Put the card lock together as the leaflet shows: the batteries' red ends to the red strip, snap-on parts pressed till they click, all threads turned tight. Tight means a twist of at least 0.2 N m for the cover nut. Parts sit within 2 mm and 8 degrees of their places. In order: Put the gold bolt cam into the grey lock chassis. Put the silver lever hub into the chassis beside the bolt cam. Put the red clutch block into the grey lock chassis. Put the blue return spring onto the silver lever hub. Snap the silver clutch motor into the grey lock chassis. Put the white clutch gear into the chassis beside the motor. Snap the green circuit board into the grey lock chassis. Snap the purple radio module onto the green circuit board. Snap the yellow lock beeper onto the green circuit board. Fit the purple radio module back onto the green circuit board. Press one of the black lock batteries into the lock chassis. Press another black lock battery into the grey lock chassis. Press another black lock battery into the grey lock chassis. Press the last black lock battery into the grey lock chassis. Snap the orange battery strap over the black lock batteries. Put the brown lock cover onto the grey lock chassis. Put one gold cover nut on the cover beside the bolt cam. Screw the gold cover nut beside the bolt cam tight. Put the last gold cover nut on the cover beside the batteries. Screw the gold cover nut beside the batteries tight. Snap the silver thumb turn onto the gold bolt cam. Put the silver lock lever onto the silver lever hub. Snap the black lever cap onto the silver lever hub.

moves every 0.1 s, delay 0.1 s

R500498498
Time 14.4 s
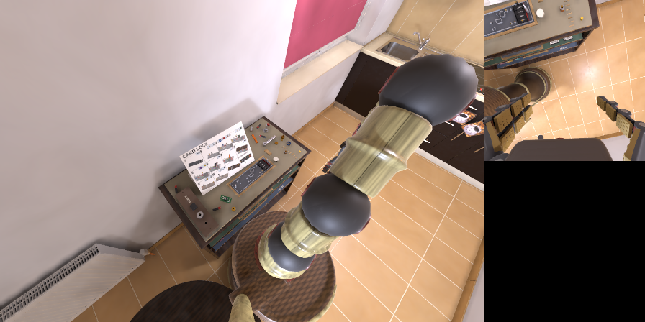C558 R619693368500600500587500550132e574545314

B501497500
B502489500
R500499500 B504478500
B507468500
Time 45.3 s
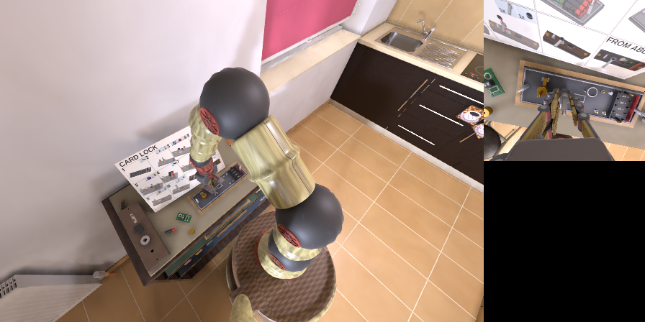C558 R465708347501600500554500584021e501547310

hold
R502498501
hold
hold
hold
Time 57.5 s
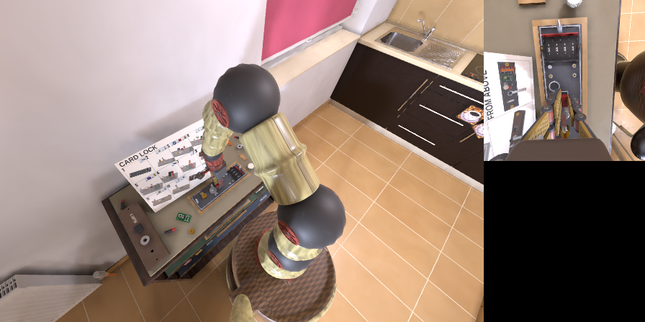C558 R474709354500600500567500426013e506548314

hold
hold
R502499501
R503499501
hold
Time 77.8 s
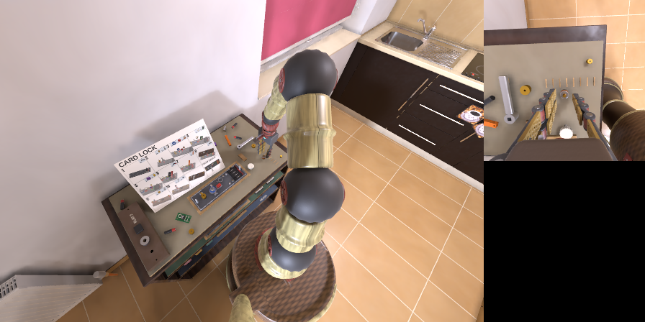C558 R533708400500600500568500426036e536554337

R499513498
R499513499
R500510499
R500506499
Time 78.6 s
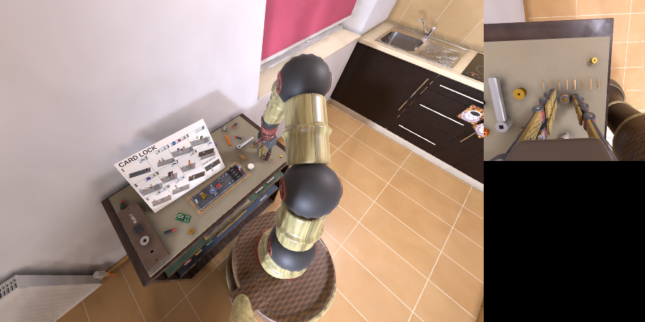C558 R533714400500600500568500426036e536558340

hold
hold
R500498499501500500474
hold
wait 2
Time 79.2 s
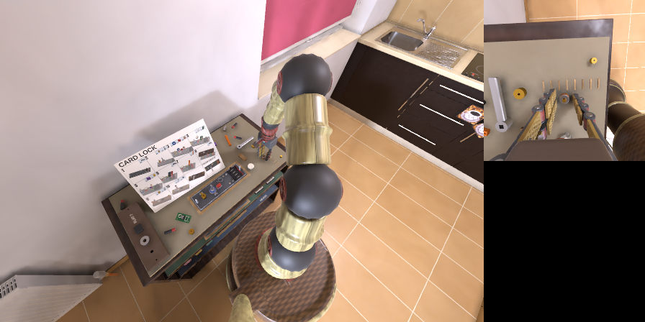C558 R533714400500600501568501426036e536558340

hold
hold
hold
hold
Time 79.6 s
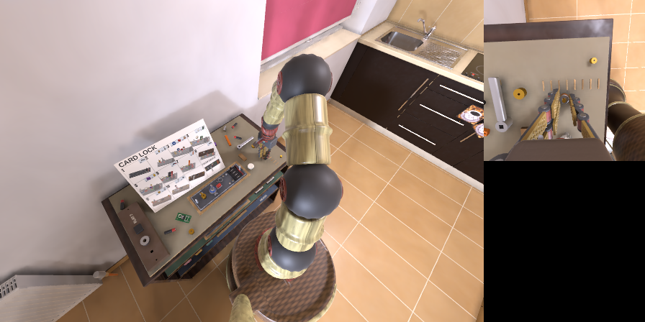C558 R533714400500600501568501426020e536558340

hold
hold
hold
hold
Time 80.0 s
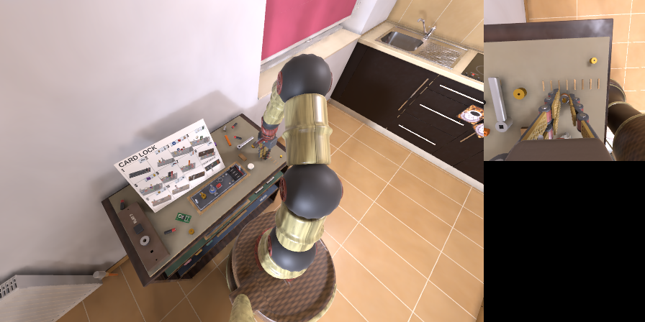C558 R533714400500600501568501426019e536558340

R496490495
R492481489
R483475477
R475476466
R469479460
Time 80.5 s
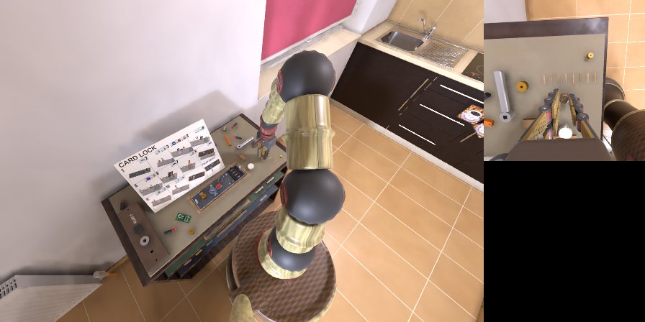C558 R530709395500600501568501426019e534553334

R467481459
R463484462
R459487465
R455490470
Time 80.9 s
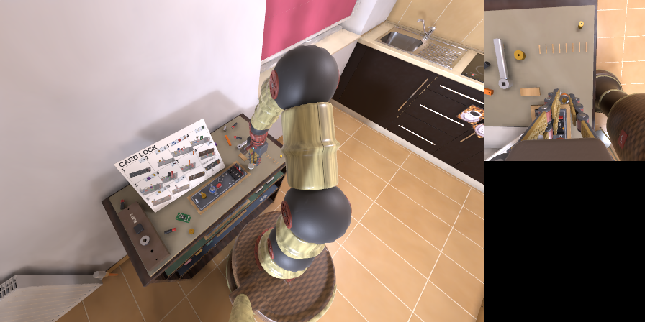C558 R517702380500600501567501426019e529545322

R452492474
R449494478
R448497482
R447500485
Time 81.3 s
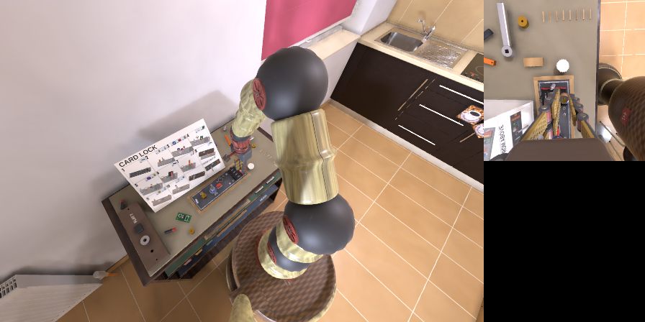C558 R501699370501600501568500426019e521542314

R448504487
R455512489
R466520491
R481521494
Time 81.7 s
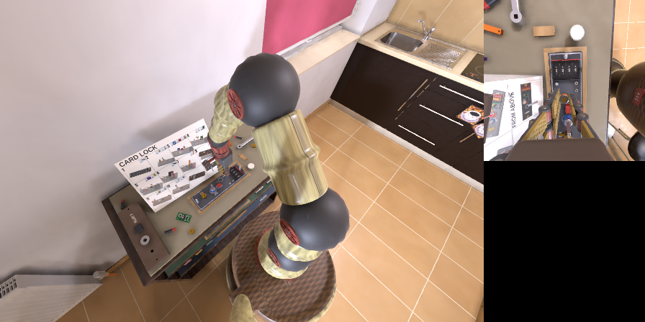C558 R479701364501600501568500426019e511545314

R493516498
R500509499
R501503500
hold
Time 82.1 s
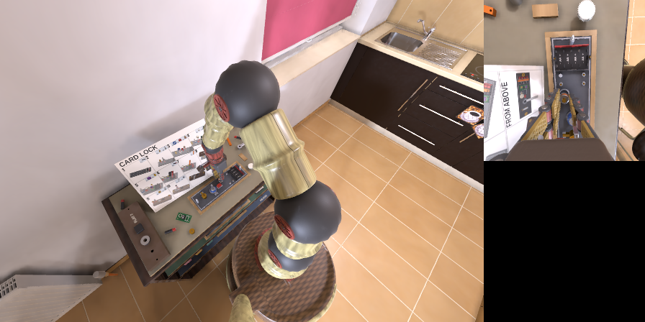C558 R474708362500600500568500426019e506549317

hold
R501499500
hold
R503499501
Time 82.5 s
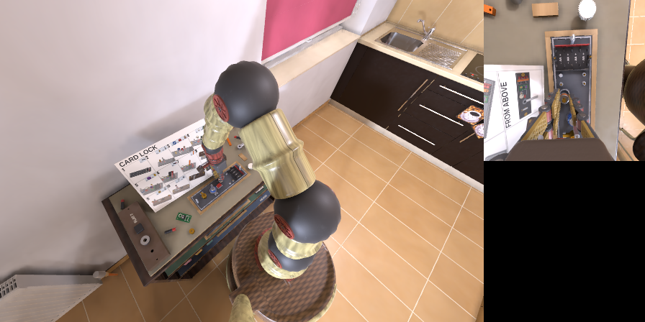C558 R474708362500600501568500426019e506549318

hold
hold
hold
R501500499
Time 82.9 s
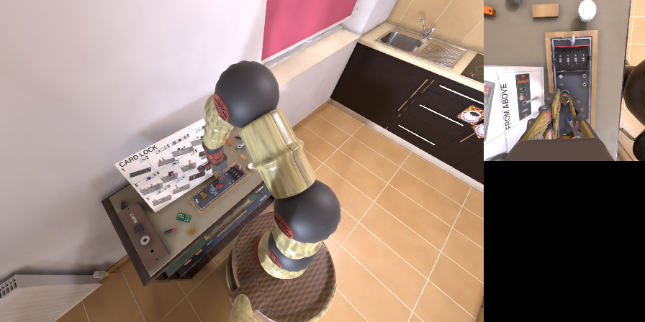C558 R474709362500600501568500426019e506549318

R501501499
R501504500
R501505500
R502506500
